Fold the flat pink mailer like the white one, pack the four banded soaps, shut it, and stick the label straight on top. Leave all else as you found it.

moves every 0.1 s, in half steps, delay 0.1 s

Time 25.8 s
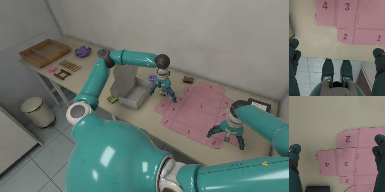C545 R584681347501600500416500554126t500425646i512574647m488574647e582591279 L514665408500600499584500446126t500575645i512426647m488426647e443611432

hold
B500502498
B499506493
B499512487
B498518480
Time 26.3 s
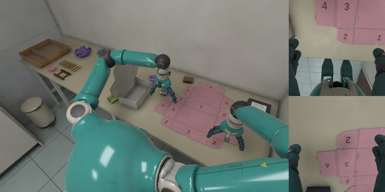C545 R583681346500600500417500555126t500425646i512574647m488574647e580591278 L514665408500600500583500445126t500575645i512426647m488426647e443611433

B498523474
B498528469
B498531465
B497533463
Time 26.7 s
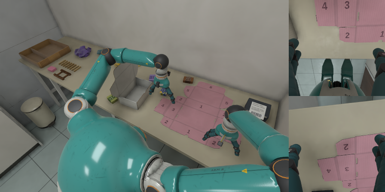C545 R576681341501600500422500562126t500425646i512574647m488574647e569591274 L512665409500600500579500438126t500575645i512426647m488426647e444611438

B497535461
B497536460
B498535461
B498532463
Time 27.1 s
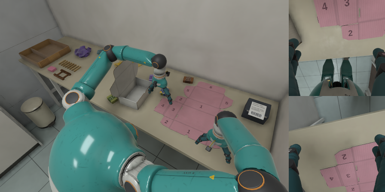C545 R564681334501600500430500571126t500425646i512574647m488574647e550591269 L510665409500600500571500429126t500575645i512426647m488426647e445611447

B498530466
B498526471
B498522476
B498516481
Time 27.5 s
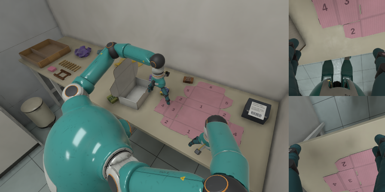C545 R555681331501600500437501578126t500425646i512574647m488574647e534591267 L508665411500600499563500423126t500575645i512426647m488426647e448611454

B499511487
hold
hold
hold
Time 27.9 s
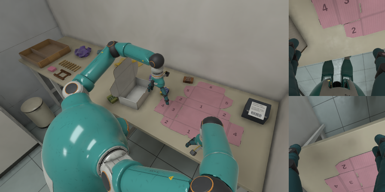C545 R552681329501600500439501580126t500425646i512574647m488574647e527591266 L508665411500600499561500421126t500575645i512426647m488426647e449611457

hold
hold
hold
hold
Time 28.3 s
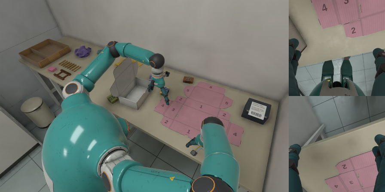C545 R552681329501600500439501580126t500425646i512574647m488574647e527591266 L508665411500600499561500421126t500575645i512426647m488426647e449611457

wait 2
R504500502502500498500
R509498505504500496500
R517496508507500493500
R525494511511502489500
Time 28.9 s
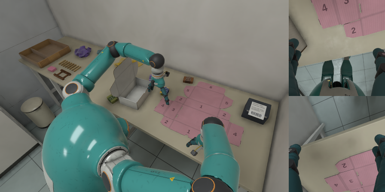C545 R553681330502600501439500579126t500425646i512574647m488574647e527592266 L508665411500600499561500421126t500575645i512426647m488426647e449611457

R532492516514502485500
R538490520518500482500
R543484525523500478500
R549480530527500475500e497516473
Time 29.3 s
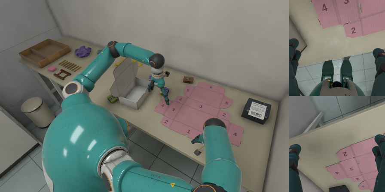C545 R561679333513599511440498580126t500425646i512574647m488574647e527594262 L508665411500600499561500421126t500575645i512426647m488426647e449611457

R550474536529498473500
R552466540533496474500
R551458544537496472500e502532468
R547450550540494470500
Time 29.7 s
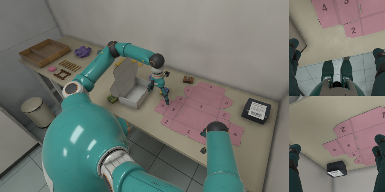C545 R572673341531590532438493578126t500425646i512574647m488574647e527599256 L508665411500600499561500421126t500575645i512426647m488426647e449611457

R540442555542490470500
R532436558544486469500e507546475
R523426561546482467500e509548477
R509420561546478467500e512552481
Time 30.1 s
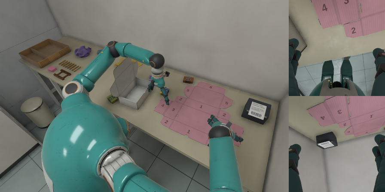C545 R582660353546566559430486570126t500425646i512574647m488574647e528606250 L508665411500600499561500421126t500575645i512426647m488426647e449611457

R497416560544474467500e516552486
R483414558542468465500
R469416559539464462500e520554498
R458422552535460460500e522550504
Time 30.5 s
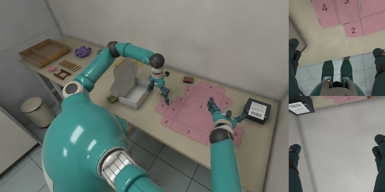C545 R582641366543530585414486549126t500425646i512574647m488574647e530617247 L508665411500600499561500421126t500575645i512426647m488426647e449612457

R444428548529458455500
R437440541524458450500
R431458539518456446500e526534523
R426472534511456441500e527530527
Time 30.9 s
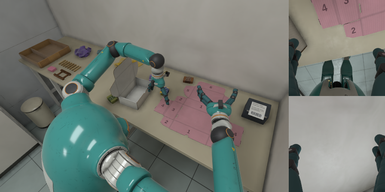C545 R570625377520500598402511519126t500425646i512574647m488574647e535626249 L508665411500600499561500421126t500575645i512426647m488426647e449611457

R424492530505456440500
R423506525501456438500
R423526523497456437500
R429540520491456437500
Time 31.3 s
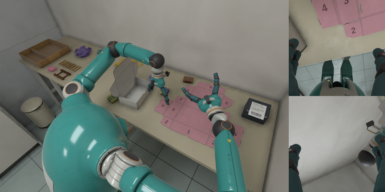C545 R553622384484496599416553489126t500425646i512574647m488574647e541630256 L508665411500600500561500421126t500575645i512426647m488426647e449611457

R438554515487458436500
R451566509483460438500
R464574502479462439500
R478576498477464439500
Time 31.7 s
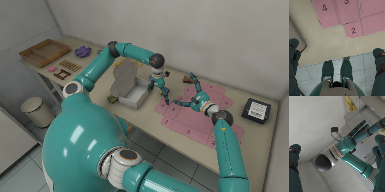C545 R540632388459515590451579464126t500425646i512574647m488574647e546630265 L508665411500600500561500421126t500575645i512426647m488426647e449612457

R492574495474468441500e515478544
R509572491473472441500e512472540
R522566486470474442500e510470539
R534558486470478444500e509476541
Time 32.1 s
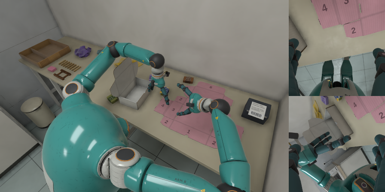C545 R536651386454556569506579439126t500425646i512574647m488574647e550626274 L508665411500600500561500421126t500575645i512426647m488426647e449611457

R544546485472482446500e506472537
R552534482471486450500e504470537
R557522480471488452500e502472532
R556514482475492455500e501474530
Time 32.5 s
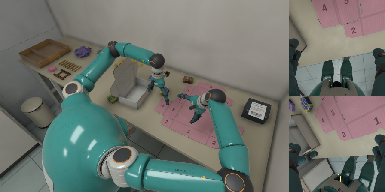C545 R546662382474584547542554427126t500425646i512574647m488574647e551620282 L508665411500600500561500421126t500575645i512426647m488426647e449612457

R556506482476494459500e499474526
R552500482478496463500e498474520
R548494485482498468500e498478520
R544488487485498472500e496478514
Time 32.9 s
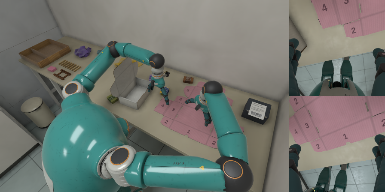C545 R558664377499596529558524422126t500425646i512574647m488574647e551615287 L508665411500600499561500421126t500575645i512426647m488426647e449612457

R538488488487500476500
R527490491488500481500
R521490494492500485500
R515494496495500491500
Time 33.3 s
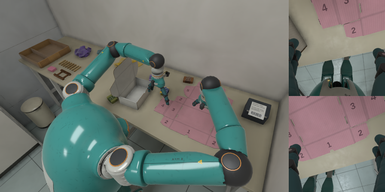C545 R567662374516597518561504421126t500425646i512574647m488574647e551611290 L508665411500600499561500421126t500575645i512426647m488426647e449612457

R506498497498500496500
hold
hold
hold
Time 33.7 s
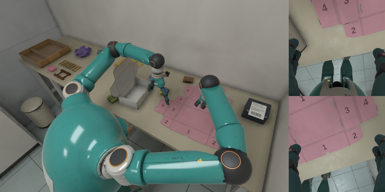C545 R569661373520597516561500421126t500425646i512574647m488574647e550611291 L508665411500600499561500421126t500575645i512426647m488426647e449612457

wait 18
R502522532493490505500 L500516464505496489500t500492500i500509500m500509500
R503546567487480511500 L498534425512490479500t500488500i500512500m500512500
R504560585485474512500 L498544407515488474500t500489500i500511500m500511500
R506560587485474512500 L501544403516486470500t500491500i500511500m500511500
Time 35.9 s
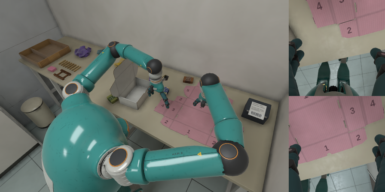C545 R569666380515598513567499426126t500425646i512574647m488574647e552613300 L508668403508600504564498423117t500568646i512434647m488434647e451611455

R504564585484474514500 L499546401516486470500t500493500i500510500m500510500
R502566585487474513500 L497546399516486470500t500494500i500504500m500504500
R501574577489478509500 L499546399515486472500t500495500i500503500m500503500
R499582566493484507500 L499546399515486472500t500499500i500504500m500504500
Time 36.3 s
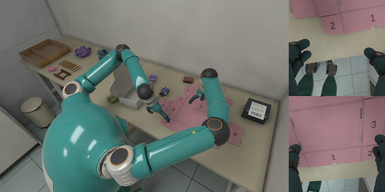C545 R570680399503600503581499441126t500425646i512574647m488574647e551622325 L507678382529594517570492429095t500558646i512445647m488445647e465610441

R498586550 L499546399516486470500t500502500i500502500m500502500
R498580536 L499546399518486470500t500501500
R498550518500500498500 L501548400518486470500t500490500i500507500m500507500
L503552404515486472500t500497500i500499500m500499500e526536344
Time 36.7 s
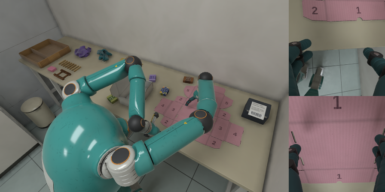C545 R570698411499600500585501447126t500425646i512574647m488574647e545634341 L507688360546583532575484435093t500557646i512447647m488447647e479613411

L507566420513490475500t500495500i500503500m500503500
L516580443508492481500t500503500i500497500m500497500
L525588477503496488500t500502499
L526582501
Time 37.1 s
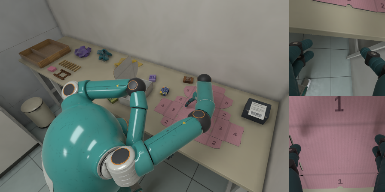C545 R570700411500600500585500447126t500425646i512574647m488574647e545635342 L509702343557569545577476440085t500552646i512450647m488450647e482624382

L515550506500502500500
L504516502
hold
hold
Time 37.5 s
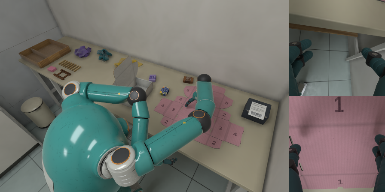C545 R570700411500600500585500447126t500425646i512574647m488574647e545635342 L513714343558568545576475440089t500554645i512448647m488448647e482631379

R502520500
R504538500
R502540500
R500528500
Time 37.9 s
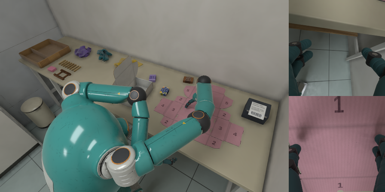C545 R571704411500600500585500447126t500425646i512574647m488574647e544637343 L513714343558568545576475440089t500554645i512448647m488448647e482631379

R500522500502500500500
R498522498
R490522485
R483520472
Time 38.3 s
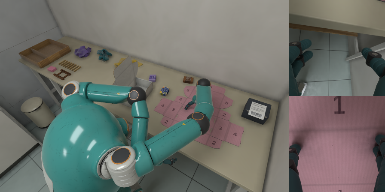C545 R571707411500600501585500447126t500425645i512575646m488575646e544639342 L512714343558568545576475440089t500554645i512448647m488448647e482631379

R476520461
R474520459i500498501m500498501
R475520457e518494462
R476518459t500502501
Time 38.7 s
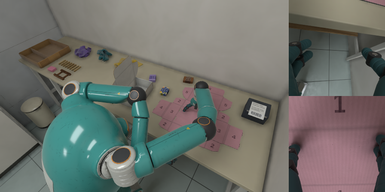C545 R567707406501600502585500447126t500424645i512575646m488576646e549637334 L512714343558568545576475440089t500554645i512448647m488448647e482631379

R476518459i500497501m500497501
R477518457
R475518457m500496502
R474518459t500504502i500497502
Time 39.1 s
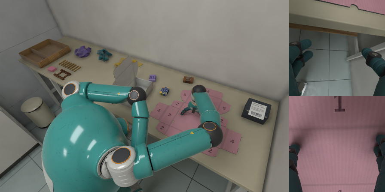C545 R562707399501600501585500447126t500423645i512575646m488576646e552635326 L512714343558568545576475440089t500554645i512448647m488448647e482631379

R476518459i500496502 L502500500
R477518457m500495502
R475518457t500505502 L502500500
R476518461m500495502
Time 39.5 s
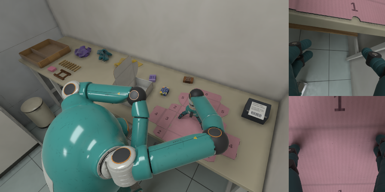C545 R557707392501600501585500447126t500423645i512575646m488576646e553633319 L513714344558568545576475440089t500554645i512448647m488448647e482631379

R485518472i500495502m500494502
R492518483t500505502
Rt500506502
hold
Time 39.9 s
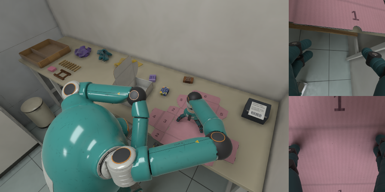C545 R554708388501600501585500447126t500423645i512575646m488575646e554632315 L513714343558568545576475440089t500554645i512448647m488448647e482631379

Rm500493503 L502502502
Rt500507503i500494502 L502512518
L504522535
L514516538
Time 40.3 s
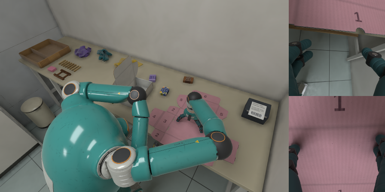C545 R554708388501600501585500447126t500423645i512575646m488575646e554632315 L513715346558568545576475440089t500554645i512448647m488448647e482631380

Ri500494502 L522500533
Rt500508503m500492503 L526478519
L527458509
Ri500493502 L527450507
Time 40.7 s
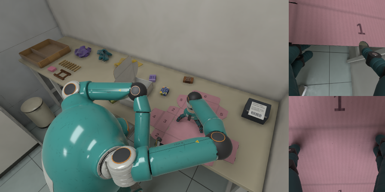C545 R554708388501600501585500447126t500424645i512575646m488575646e554632315 L517714351558569544576475440090t500554645i512446647m488448647e483630385

Rt500508503 L535448512i500502500
Rm500491503 L542448521i500505501
Rt500508503 L544454523i500507501
Ri500496502m500491503 L546460521i500508501
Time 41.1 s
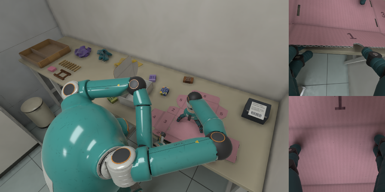C545 R554707388501600501585500447126t500425646i512573646m488575646e554632315 L523703353558568545576474441092t500554645i512442646m488448647e482623389

Rt500507503 L546464521i500509501
Rm500491503 L547468529i500510501
L546476539502502500500i500511501
Ri500497502 L543486545i500511501
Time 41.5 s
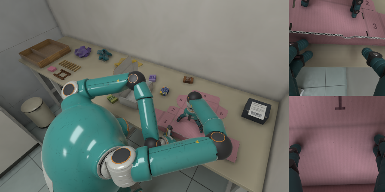C545 R554707388501600501585500447126t500425646i512573647m488574646e554632315 L531697357557569545577475441091t500554645i512444646m488448647e482619393

L537496546i500508501
Rt500506502 L529506544i500505501
Ri500497501 L524512539
L515510524i500500501
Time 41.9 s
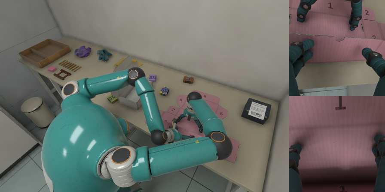C545 R554707388501600501585500447126t500426646i512573647m488573647e554632315 L538696366557568545576475441087t500554645i512453647m488448647e482618400

Rt500505502 Li500498501
Li500495500m500499500
Rm500493503 Li500495499
Rt500506501i500495500m500492501 L502502500t500494500i500502499m500504500
Rt500512500i500488500m500488500 L488494479t500487495i500510492m500512495
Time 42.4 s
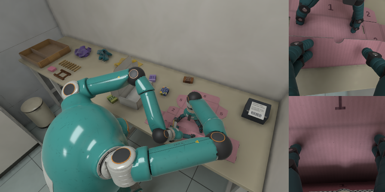C545 R554707388501600501585500447126t500426646i512573647m488573647e554632315 L539697367557569545576475440088t500554645i512451647m488448647e482619401

Ri500489500 L475490453t500487494i500511491m500512495
Rt500514501i500486501m500486501 L467500440t500491493i500513485m500513488e501496452
Rt500514501i500485501m500484501 L464514442498500502500t500493493i500507492m500512488
Rt500514502i500485502m500485502 L456516461491494507500t500491490i500504493m500504493
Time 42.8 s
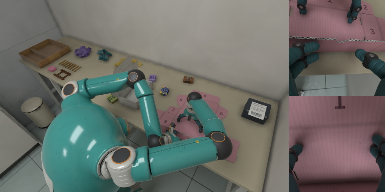C545 R554707387501600501585500447123t500429644i512569645m488568645e554632315 L534696359558568545576475440061t500540640i512464637m488461640e482618395

R498516496t500513501i500492501m500491501 L446514482483488512500i500503497m500504495
R498500496t500512502i500491502m500491502 L441506503478484518500t500496499i500501499m500499500
R501482494500498500500t500511501m500491501 L440500515475482521500t500499505i500505498m500505498
R504472482509496495500t500507501i500493501 L439496519473480521500t500504503i500501500m500502499
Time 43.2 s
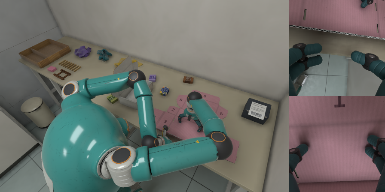C545 R554707387500600500585500447100t500441645i512559646m488558646e554632315 L521699355546579540584476451046t500532632i512469631m488468632e482619396

R508474469519492490500t500498501m500496500 L440496517473480521500t500500496
R511486459524488487500t500508502i500489500m500488501 L440500517473480521500t500499496i500500501
R511498455526486485500t500501500i500498500m500499501 L439500519473480521500t500495498i500504499m500504498
R509502453526486485500t500502500i500498500m500499500 L439500519473480521500t500500499i500499500m500499500
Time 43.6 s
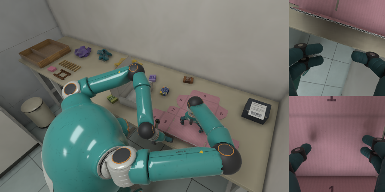C545 R556702380509599514588499453086t500447647i512550647m488549647e555628302 L507698359527592528593482468044t500532630i512471631m488471631e480620411

R507502453526486487500t500498499i500504500m500505500 L439500521473482521500t500497498i500501499m500501499
R506502450524488487500 L436504529475482521500t500501499i500498501m500498501
R502504448522488486500 L435508539478484518500
R491504455515492492500 L446518552487490511500
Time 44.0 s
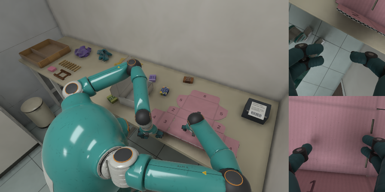C545 R557702370518593533592496461090t500446646i512553647m488552647e552627282 L493698365509599513598493484042t500530629i512471630m488471630e476624427

R484504464 L457524560495496506500i500499500m500499500
R490504481 L475518539
R497504494
hold
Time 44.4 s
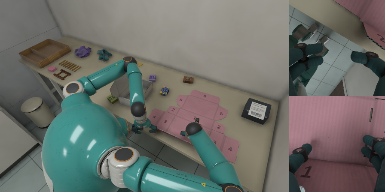C545 R555703364519590538593495464090t500446646i512553647m488553647e549626271 L485702374506599509599495487044t500531629i512470631m488470631e468628441

hold
hold
hold
R502500502 L500500502
R501500506e503494510 L500500504 B499499498
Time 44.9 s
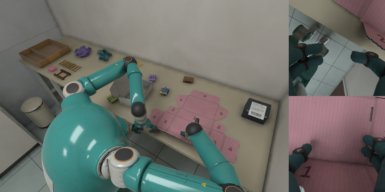C545 R555703363519591538593495463090t500446646i512553647m488553647e549626271 L486702374505599509599496487044t500531629i512470631m488470631e469628441

R499500510500498500500 L499502508500498500500e495496506 B499499496
R496500514500496500500 L497502510500496500500 B498499494
R498500520500496500500 L499498512 B498498492
R497504526500496500500 L496502516500496500500 B497498490
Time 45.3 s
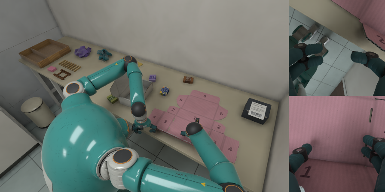C545 R555703364519591538593495464090t500446646i512553647m488553647e548625272 L486702374506599509599496488044t500531629i512470631m488470631e469627441

R499500530500496500500 L496500518500494500500 B497497488
R496500534500494500500 L494500521500494500500 B496497486
R496500538500494500500 L493500523500494500500 B495497485
R495500542500494500500 L493502525500494500500 B495497483
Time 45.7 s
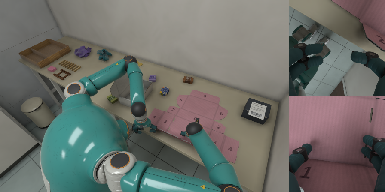C545 R555703363519591538593495464090t500446646i512553647m488553647e548627271 L486702375506599509599495488044t500531629i512470631m488470631e469627441

R495500546500492500500 L493500527500492500500 B495496482
R496500550500492500500 L493500529500492502500 B494496480
R496500552500492500500 L492500531500492502500 B494495479
R492500553500492500500 L492500533500492500500 B494495478
